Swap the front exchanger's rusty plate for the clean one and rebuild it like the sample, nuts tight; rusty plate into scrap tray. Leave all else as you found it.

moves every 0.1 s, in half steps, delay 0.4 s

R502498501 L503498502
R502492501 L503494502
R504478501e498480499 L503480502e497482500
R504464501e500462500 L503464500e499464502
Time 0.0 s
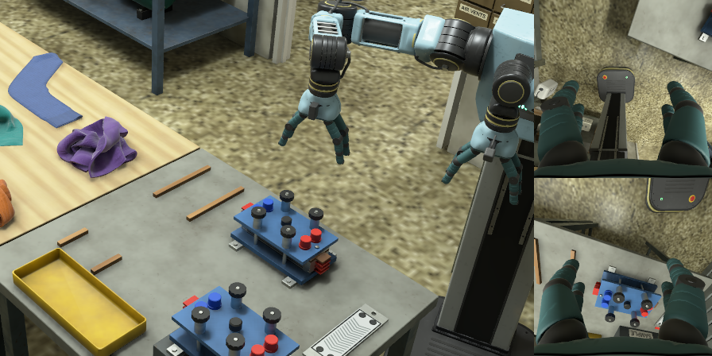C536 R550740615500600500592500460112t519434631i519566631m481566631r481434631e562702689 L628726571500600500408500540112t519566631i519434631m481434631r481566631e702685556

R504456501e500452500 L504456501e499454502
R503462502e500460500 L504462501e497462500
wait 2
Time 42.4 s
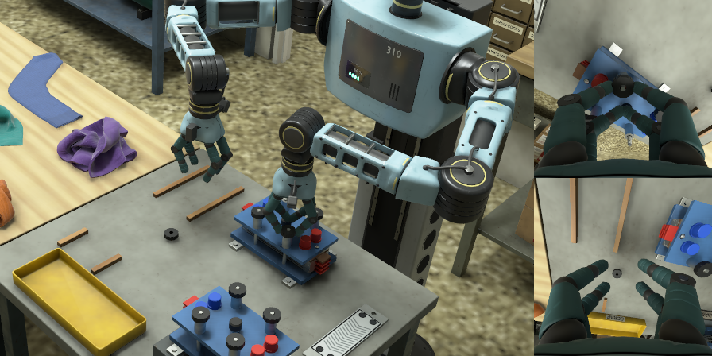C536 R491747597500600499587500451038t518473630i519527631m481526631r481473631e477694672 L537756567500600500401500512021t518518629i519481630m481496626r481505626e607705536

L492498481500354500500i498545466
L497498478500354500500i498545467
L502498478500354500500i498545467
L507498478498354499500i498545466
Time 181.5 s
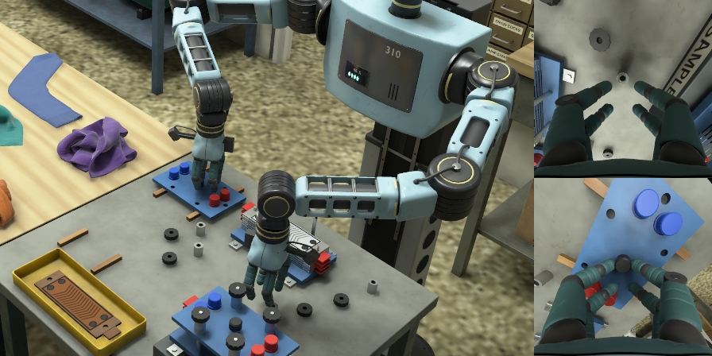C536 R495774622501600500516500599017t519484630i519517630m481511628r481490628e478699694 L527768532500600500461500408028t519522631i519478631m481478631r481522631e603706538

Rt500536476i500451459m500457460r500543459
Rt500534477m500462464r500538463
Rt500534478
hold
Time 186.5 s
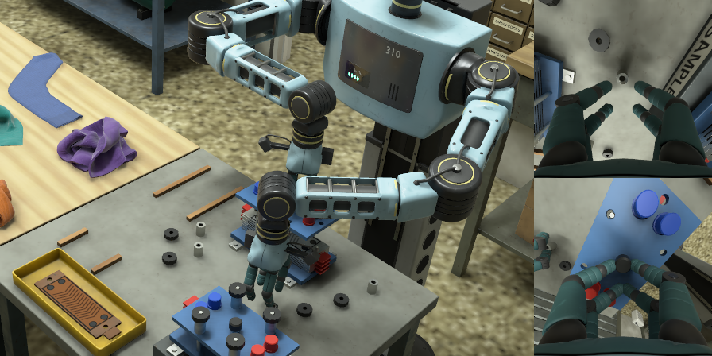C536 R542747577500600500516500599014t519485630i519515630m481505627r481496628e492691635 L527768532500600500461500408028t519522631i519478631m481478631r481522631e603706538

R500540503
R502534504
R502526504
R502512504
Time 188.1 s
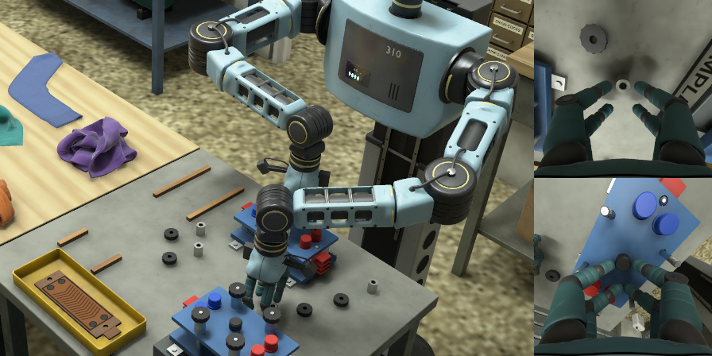C536 R542759577500600500516500599023t519481630i519519631m481509628r481491628e493697635 L527776532500600500460500408028t519522631i519478631m481478631r481522631e602709539

R393482523501514498500t500499501i500501501m500506502 Lt500498499i500503499m500502499r500498499
R381498526500516500500r500497501 Lt500495497i500509496m500508497r500493497
R381508526500516500500 Lt500491496i500515494m500513495r500488495
R383518525500514500500 L500496503t500490496i500516494m500513495r500487495
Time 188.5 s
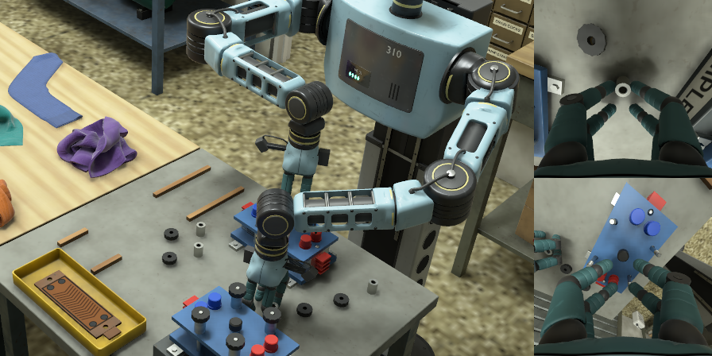C536 R538746577499600499517501599026t519479630i519521631m481517630r481483630e491691636 L527778532500600500460500408017t519516631i519483631m481483631r481516631e602710540

R393536523502514501500m500501500r500499500 L502484501t500490496r500490496
R403556520500514503500 L502468501i500515494
R426578516500514503500 L502442501t500490497
R447590512499514502500e495528519 L502418504
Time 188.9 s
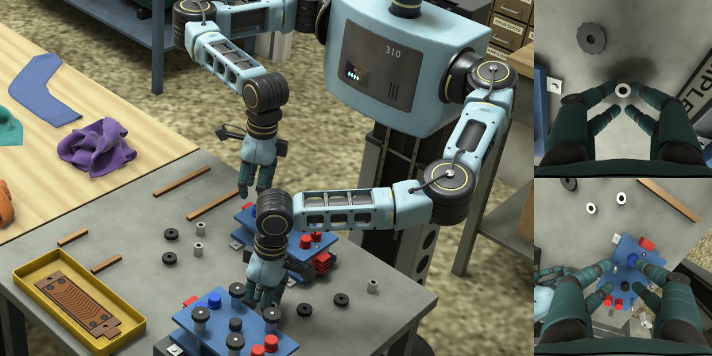C536 R520746581500600499525500597028t519478631i519522631m481521631r481479631e483691648 L527778532500600500460500408014t519515630i519485630m481490629r481510629e602710540

R471584508499512502500e501528506 L504396511
R488564503499508502500 L507388521
R496536502 L511390541
R502516501500502500500 L513402564
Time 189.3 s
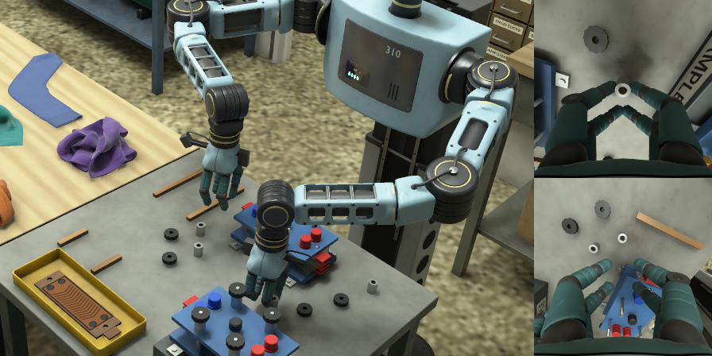C536 R501757584500600500534500594028t519478631i519522631m481522631r481478631e480694657 L527771532500600500460500408013t519515630i519485631m481494627r481506627e603708539

L518428588
L520456604
L522482614
L522498611
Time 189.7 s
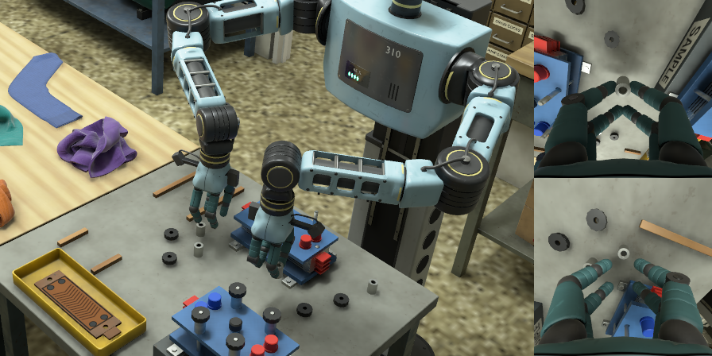C536 R498767585500600500539500592028t519478631i519522631m481522631r481478631e480699658 L527753537499600499460499408013t519515631i519485631m481494627r481506627e604701536

L518512590
L513518564
L507516536
L505508517
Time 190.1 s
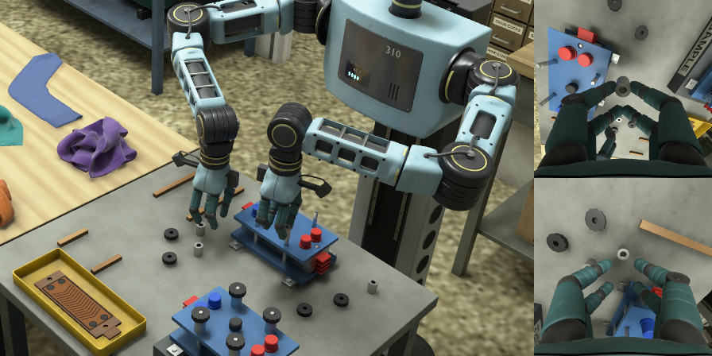C536 R498768585500600500539500592028t519478631i519522631m481522631r481478631e480699658 L531745554499600499460499408013t519515631i519485631m481494627r481506627e605698536

hold
hold
hold
hold
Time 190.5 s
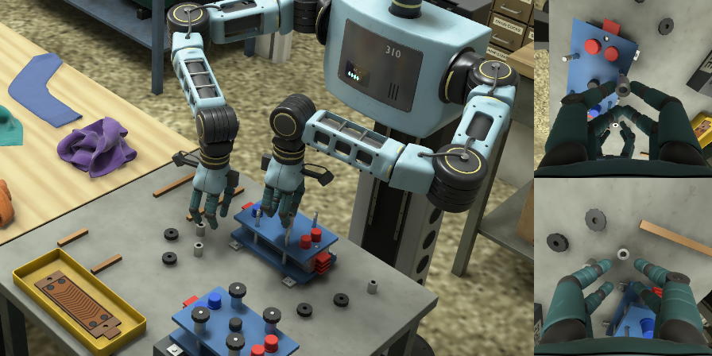C536 R498768585500600500539500592028t519478631i519522631m481522631r481478631e480699658 L532748564500600499461499408013t519515631i519485631m481494627r481506627e603700537

R499510504 L503510500
R498522506 L503522500
R498536506 L503540500
R500544503 L502552501
R502540501 L502554501
R502530501t500505500i500494500m500495500r500505500 L503548502502500501500
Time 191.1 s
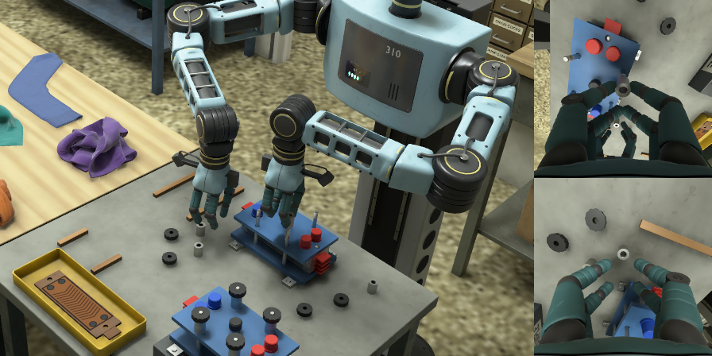C536 R498768585500600500539500592028t519478631i519522631m481522631r481478631e480699658 L532748565500600500460500408013t519515631i519485631m481494627r481506627e603700537

R502516501 L504532501
Rt500505500i500494500m500495500 Lt500492497i500512495m500504498r500496498
R502500501t500505500i500495500m500495500r500505500 L502504501t500497499i500504498m500501499r500499499
Rt500501500i500497499m500497500r500502500 L502496501t500501500i500499500m500499500r500501500
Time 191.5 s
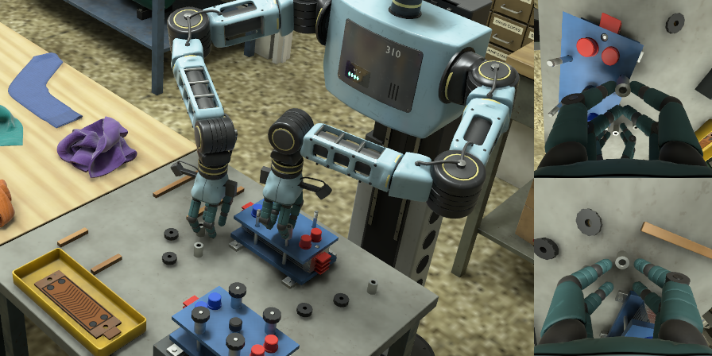C536 R498775585500600500539500592028t519478631i519522631m481522631r481478631e480702658 L533757565500600500460500408013t519515631i519485631m481494627r481506627e604704537

Rt500505498i500491496m500492497r500508497 L502480501t500503500i500497500m500497500r500503500
Rt500508496i500485493m500488494r500512494 L502460501t500505500i500495500m500495500r500505500
Rt500510496i500484493m500486494r500514494 L502430501t500507500i500494500m500490502r500510502
R502496501t500511496i500484494 L507412501t500504500i500496500m500489503r500511503
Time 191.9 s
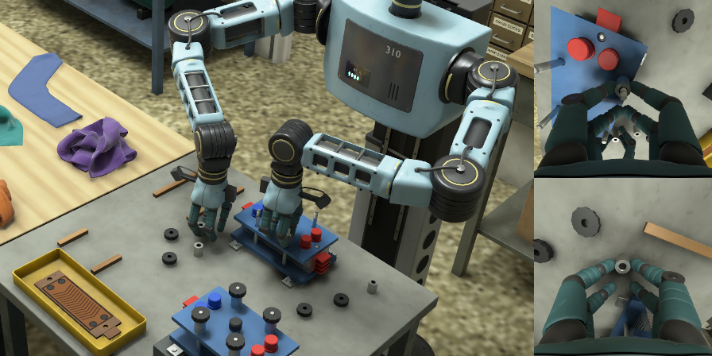C536 R498777585500600500539500592017t519483631i519517632m481516631r481483631e481703658 L533761564500600501460500408014t519515631i519485631m481493627r481506627e605706537

R502482501 L542426492500506500500m500491503r500510503
R502462501 L579458483500514500500m500494502
R504428501 L610488477500520500500m500496501r500504501
R509400502 L622506474500520497500
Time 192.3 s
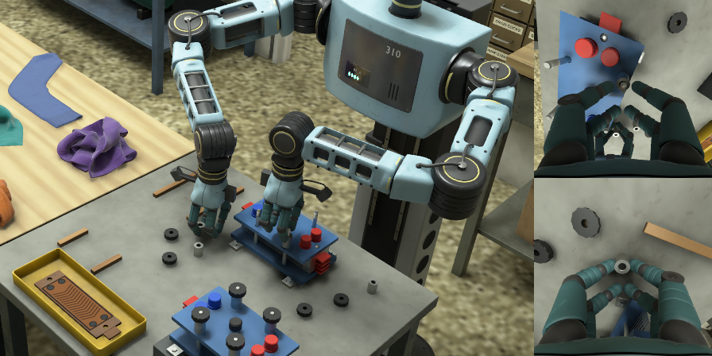C536 R498777585500600500539500592014t519484630i519515630m481508628r481491628e481703658 L533757564500600500460500408021t519519631i519481631m481490627r481510627e604703537

R522380502 L624516475500522497500
R539378505 L621524476500522497500
R568394510 L615538476501522498500
R599418514 L609552478501522498500
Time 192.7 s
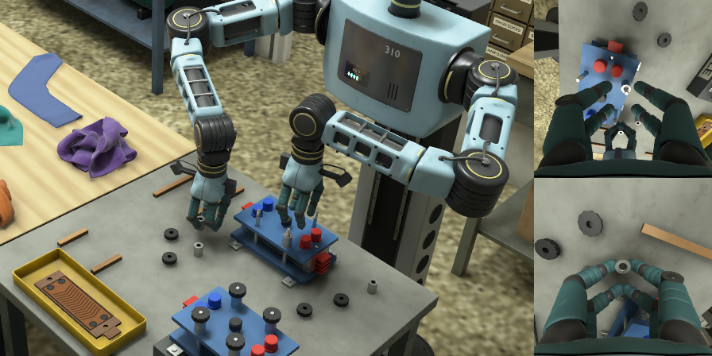C536 R497772585500600500539500592014t519485630i519515631m481506627r481493627e480701659 L543746562499600500455500411028t519522631i519478631m481480631r481520631e614700533

R621448514e512476461 L591574485500520497500
R633474515e518482451 L570586489500520497500
R636492518e525494439 L542580495500516497500
R630504519e529502437 L521562499500512500500
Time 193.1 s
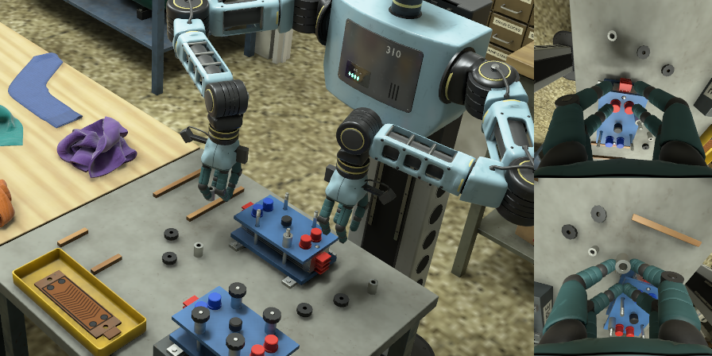C536 R503751586500600499539501592014t519485630i519515631m481506627r481493627e479693659 L564750557499600500443499418028t519522631i519478631m481478631r481521631e636700531

R609514517 L507536501500506500500
R580520512
R545516507 L500504503
hold
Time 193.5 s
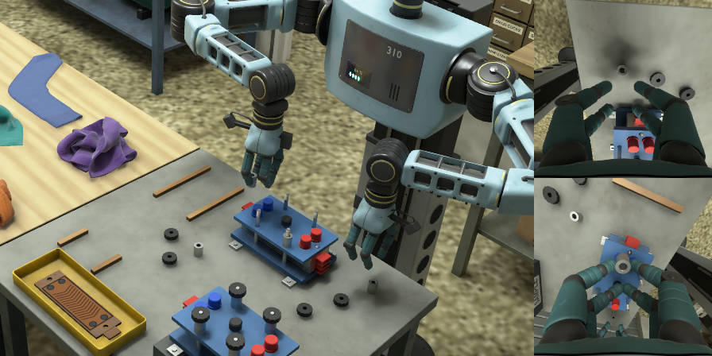C536 R525745588499600499539501592014t519485630i519515631m481506627r481493627e482689651 L577763555500600500434500425028t519522631i519478631m481478631r481521631e650702534

hold
hold
hold
R500498503
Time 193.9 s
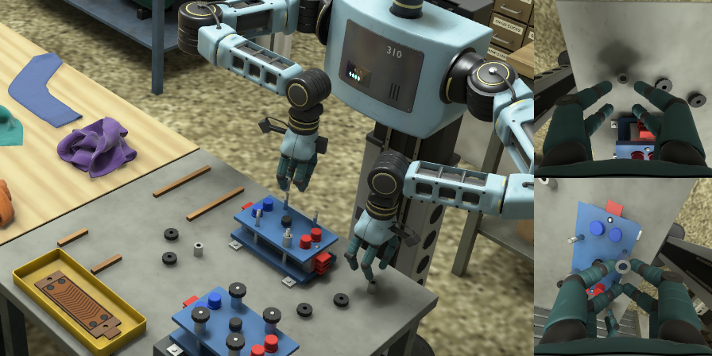C536 R541748590499600500539500592014t519485630i519515631m481506627r481493627e486691643 L578768555500600501432500427028t519522631i519478631m481478631r481521631e651703535

L499498504
hold
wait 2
R500510503 L500510503
R500524503 L500524503497500500500
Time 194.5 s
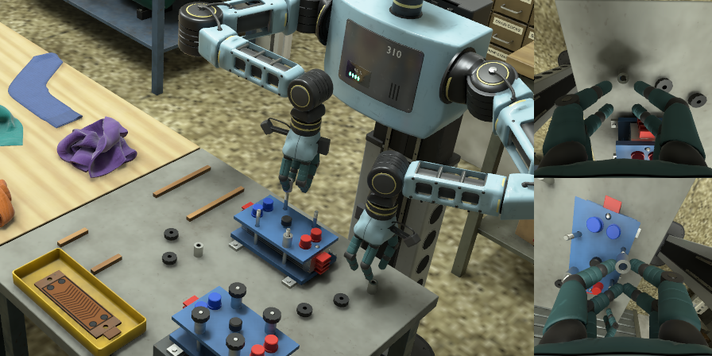C536 R541748590500600500539500592014t519485630i519515631m481506627r481493627e486691643 L578768555500600501432500427028t519522631i519478631m481478631r481521631e651704535

R500540503 L502538501
R499552504 L502544501
R499554504 L502540501
R500546503 L500530503t500496500i500504500m500504500r500496500
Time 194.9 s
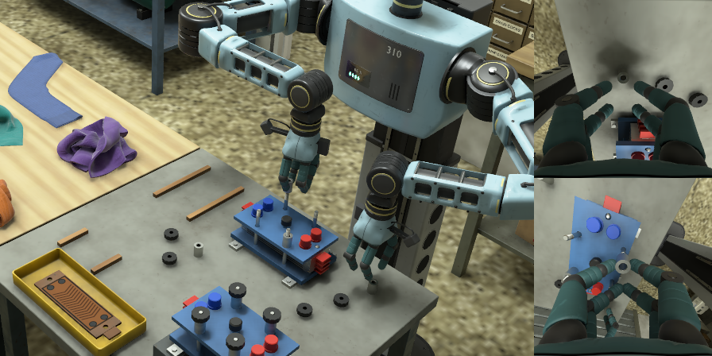C536 R541749590500600500539500592014t519485630i519515631m481506627r481493627e486691643 L578769555500600501432500427028t519522631i519478631m481478631r481521631e651704535

R500530503
R500516503t500507498i500487495m500496498r500504498 Lt500496500i500504500m500504500
R500504503t500502499i500496498m500499499r500501499 Lt500496500i500504500m500504500r500496500
R500496503t500499500i500501500m500501500r500499500 Lt500496500i500504500m500504500r500496500
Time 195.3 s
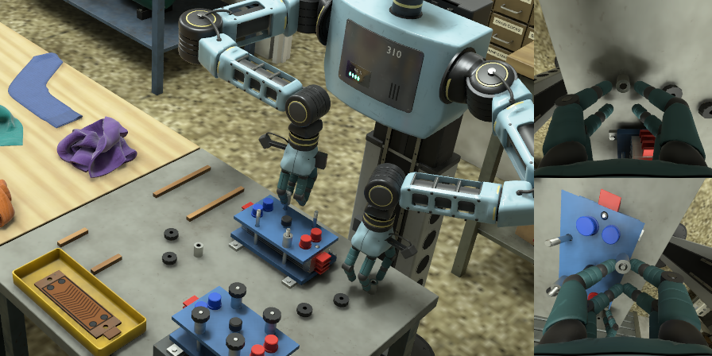C536 R541758590500600500539500592014t519485630i519515631m481506627r481493627e486695643 L578776555500600500432500427027t519522631i519478631m481478631r481521631e650706535

R500478503t500497500i500503500m500503500r500497500 Li500504500m500504500
R500458503500502500500t500495500i500505500m500505500r500495500 Lt500498499i500504499m500504499r500496499
R496430499500504500500t500494500i500506500m500510502r500491502 Lt500494497i500510496m500509496r500491496
R484414495500506500500t500496500m500511503r500490503 Lt500491496i500516493m500513494r500486494
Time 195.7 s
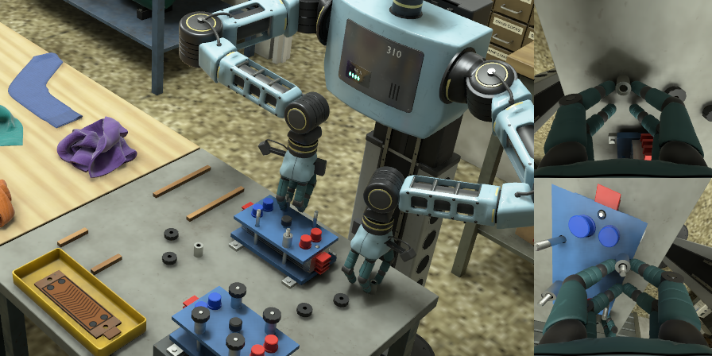C536 R541760590500600500539500592015t519484630i519515631m481506627r481493627e487697643 L578778555500600500432500427018t519517631i519483631m481483631r481517631e650707535

R452430477500518500500i500502500m500510503r500491503 L500484503
R415460459500530500500m500507502r500493502 L500466503500502500500t500491497m500508497
R390486446500538500500 L498434503500506500500i500515494e501470493
R381500442500540500500 L495408506500510500500e499464492
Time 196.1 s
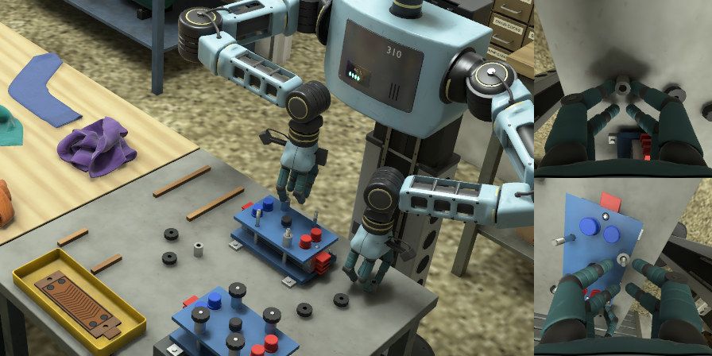C536 R541752590500600500540500592026t519479631i519521631m481513628r481487628e486694643 L578778555500600500432500427014t519515630i519484631m481490629r481510629e650707535

R381508442499542502500 L489388514500516500500
R382516443499542502500 L481382528501520498500
R387532447499542502500 L460392547501522498500
R394552450499542502500 L441410563500522497500
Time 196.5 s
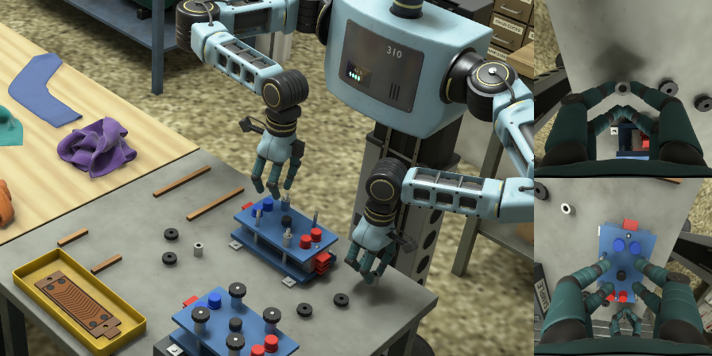C536 R529745584500600500553500585028t519478631i519522631m481520631r481480630e484690646 L578773555500600500431499428013t519514630i519485630m481494627r481506627e650705535

R414580460499542502500 L421440578498524499500
R435596472498540503500 L412468586500524500500
R461590485498532503500 L410490592502524501500
R481570495498522503500 L414502590502522501500e370504520
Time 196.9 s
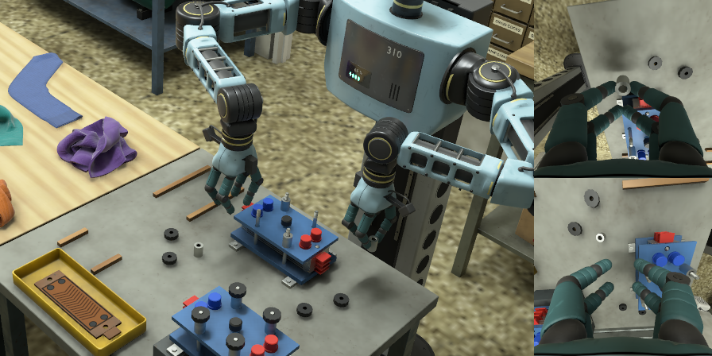C536 R509748573501600500572499569028t519478631i519522631m481521631r481479631e485692646 L574753559499600500424499435013t519514630i519485630m481494627r481506627e646699533

R496542499499512502500 L431510575502518501500
R502520501499506502500 L451516553502512501500
L475514529502508501500
L490508513
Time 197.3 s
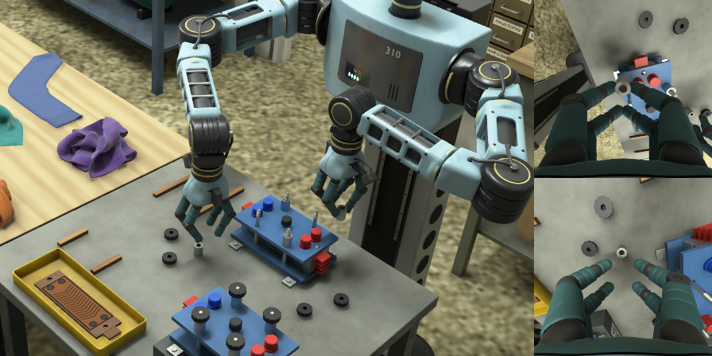C536 R495764567501600501588499548028t519478631i519522631m481521631r481479631e487698643 L558746574500600499415500448013t519514630i519485630m481494627r481506627e623700531

hold
R502498501
L502500501
hold
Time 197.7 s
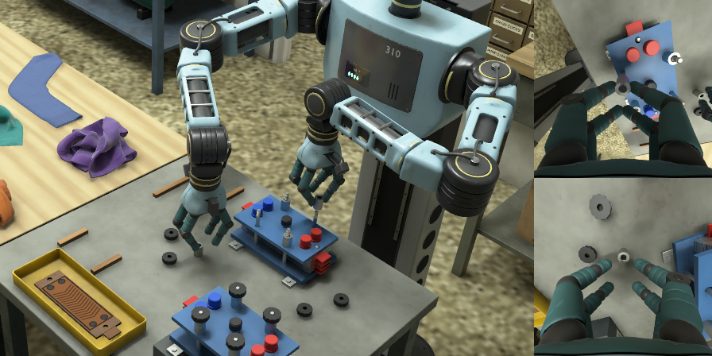C536 R495768567500600500589500545028t519478631i519522631m481521631r481479631e488700642 L549748583501600500411500454013t519514630i519485630m481494627r481506627e608700535

hold
hold
L503500500
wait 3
R503510502 L502510504
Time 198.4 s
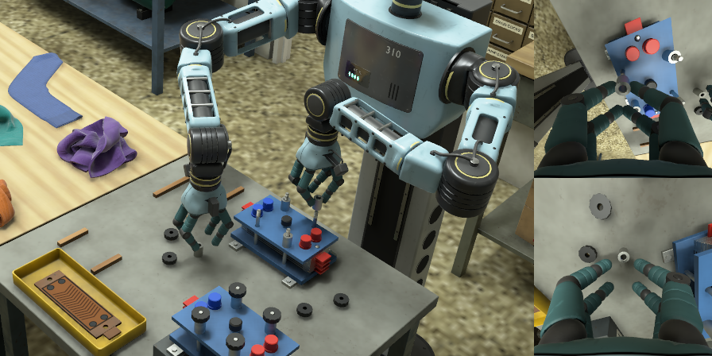C536 R495768566500600500589500545028t519478631i519522631m481521631r481479631e488700642 L549748583500600500411500455013t519514630i519485630m481494627r481506627e608701535

R504524501 L502522504
R504538501 L502540504
R503544502 L500550503
R503538502 L502554501
R503530502t500504501i500495500m500496501r500504501 L502546501
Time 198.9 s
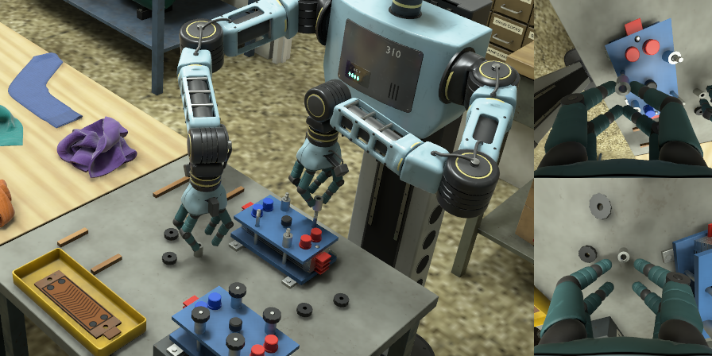C536 R495768566500600500589500545028t519478631i519522631m481521631r481479631e488700642 L549749583500600500411500455013t519514630i519485630m481494627r481506627e608701535

L502530501
R502506501t500504500i500495500m500495500 L502516501t500493498i500512496m500505498r500496498
Rt500506500i500495500m500495500r500505500 L502504501t500498499i500504498m500502499r500499499
Rt500504499i500496499m500495499r500505499 L502496501t500501500i500499500m500499500r500501500
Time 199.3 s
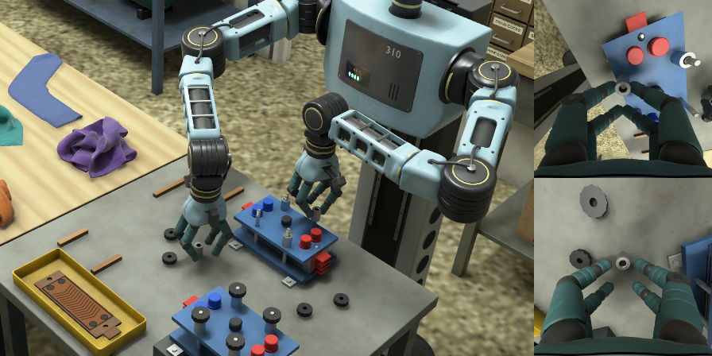C536 R495774566500600500589500545028t519478631i519522631m481521631r481479631e489704641 L549756583500600500411500455013t519514630i519485630m481494627r481506627e609705535

Rt500507498i500491497m500490497r500510497 L502480501t500503500i500497500m500497500r500503500
Rt500509496i500485494m500486494r500514494 L502460501t500505500i500495500m500495500r500505500
Rt500510496i500484493m500486494r500514494 L501430498t500506500i500494500m500490502r500510502
R500496503t500511496i500483493m500489495r500511495 L500412487t500507501i500494501m500488503r500512503
